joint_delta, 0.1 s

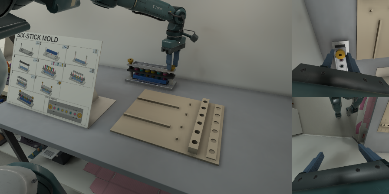R joints -39 137 81 112 -46 100 -110, 317 -154 492, 0 0 -100, 0 100 0, 110. L joints 21 84 -40 53 -83 71 -74, 302 718 111, 0 0 -100, -62 -78 0, 38. Torso joints 494. Base. Camera 246 -42 425, -7 84 -54, 100 8 0

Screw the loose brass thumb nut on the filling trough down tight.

L500502497504500498759500 B500500500
